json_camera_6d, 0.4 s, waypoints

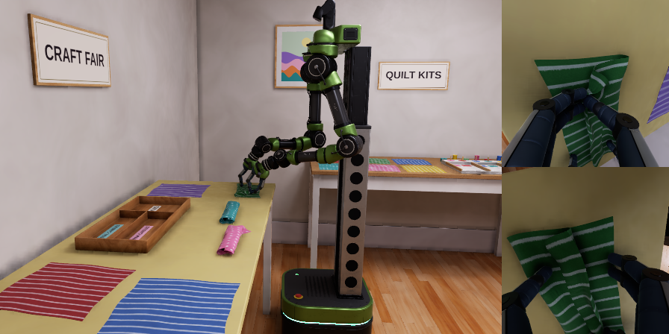R 6 98 2276, 3 98 18, 98 0 -19, 81, tips 0 -57 143, 12 40 146, -12 41 147. L 4 119 2118, -40 87 29, -88 -45 13, 0, tips 0 6 146, 12 -6 147, -12 -6 147. Base. Camera 1326, 1 -98 -18
{"right": {"position": [0.006, 0.098, 2.276], "rotation": [0.189, -0.182, 0.965, 0.981, 0.002, -0.192], "gripper": 0.081, "thumb": [0.000, -0.057, 0.143], "index": [0.012, 0.040, 0.146], "middle": [-0.012, 0.041, 0.147]}, "left": {"position": [0.004, 0.119, 2.118], "rotation": [-0.246, 0.204, -0.948, -0.881, -0.454, 0.132], "gripper": 0.000, "thumb": [0.000, 0.006, 0.146], "index": [0.012, -0.006, 0.147], "middle": [-0.012, -0.006, 0.147]}, "base": [0.000, 0.000, 0.000]}

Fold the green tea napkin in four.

{"right": {"position": [0.012, 0.098, 2.274], "rotation": [0.183, -0.181, 0.966, 0.982, -0.005, -0.188], "gripper": 0.037, "thumb": [0.000, -0.028, 0.143], "index": [0.012, 0.024, 0.144], "middle": [-0.012, 0.024, 0.145]}, "left": {"position": [0.005, 0.119, 2.118], "rotation": [-0.239, 0.213, -0.947, -0.883, -0.454, 0.121], "gripper": 0.001, "thumb": [0.000, -0.012, 0.137], "index": [0.012, 0.008, 0.140], "middle": [-0.012, 0.007, 0.141]}, "base": [0.000, 0.000, 0.000]}
